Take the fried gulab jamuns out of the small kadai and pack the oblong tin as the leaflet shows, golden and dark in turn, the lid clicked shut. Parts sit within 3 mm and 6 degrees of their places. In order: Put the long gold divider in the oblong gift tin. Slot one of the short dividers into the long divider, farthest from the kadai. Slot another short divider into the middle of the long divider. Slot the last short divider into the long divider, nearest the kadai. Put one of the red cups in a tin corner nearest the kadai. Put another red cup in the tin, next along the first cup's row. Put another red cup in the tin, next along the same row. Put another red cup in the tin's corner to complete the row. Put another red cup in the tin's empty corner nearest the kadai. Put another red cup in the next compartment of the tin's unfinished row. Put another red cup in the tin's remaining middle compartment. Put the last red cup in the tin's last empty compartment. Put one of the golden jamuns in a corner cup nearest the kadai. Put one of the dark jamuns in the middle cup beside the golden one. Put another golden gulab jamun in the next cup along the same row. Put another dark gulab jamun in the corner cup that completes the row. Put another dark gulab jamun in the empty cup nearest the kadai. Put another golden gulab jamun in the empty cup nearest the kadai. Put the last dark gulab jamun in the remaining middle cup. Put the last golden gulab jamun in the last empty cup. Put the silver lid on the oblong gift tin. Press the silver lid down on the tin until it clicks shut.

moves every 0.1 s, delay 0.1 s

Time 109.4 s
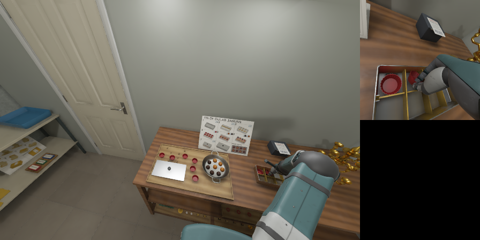C539 R668712358485599500582513556000t515539624i517553626m506545567e612590301

hold
Ri499503500m500499503
Rm500499505
R500495500
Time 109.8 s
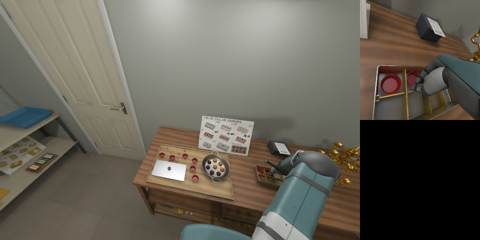C539 R668712358485599500582513556000t515536624i516556626m506544569e612590301

R500485500m500499503
R496474501500499500500m500500502
R490465502500498500500m500500502
R474468504500495499500
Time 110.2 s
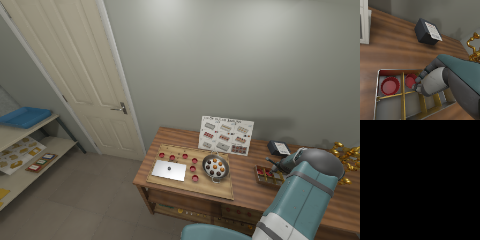C539 R666705358485599500582512556000t515536624i516558626m506543573e610585300

R454480508501492498500
R439492511502489497500
R434497512502487497500
R432499512502486497500
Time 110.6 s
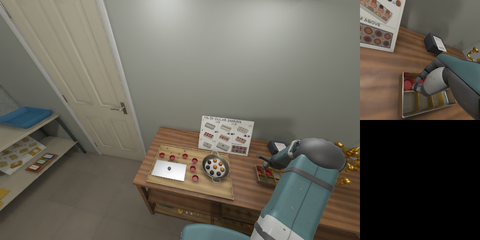C539 R647697361489599501574508566000t515536624i516558626m506543574e601573299

R431500513502485497500
R430501513502485497500
R430501513502485497500
R430500513502484498500
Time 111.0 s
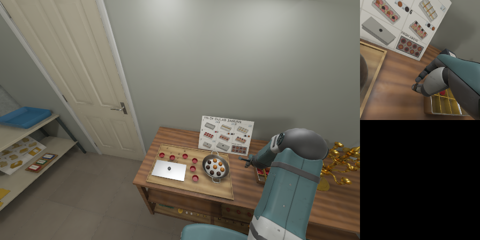C539 R619697366494600502559502581000t515536624i516558626m506543574e589567303

R430500513503484498500
R429500513503483498500
R429500513503483498500
R429501513503483498500
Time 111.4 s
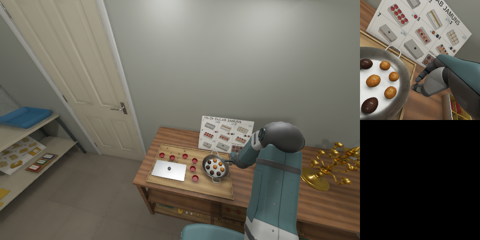C539 R591697371497600504537497593000t515536624i516558626m506543574e575565307

R429501513504483498500
R429501513504483498500
R429501512503483498500
R434503511503484499500
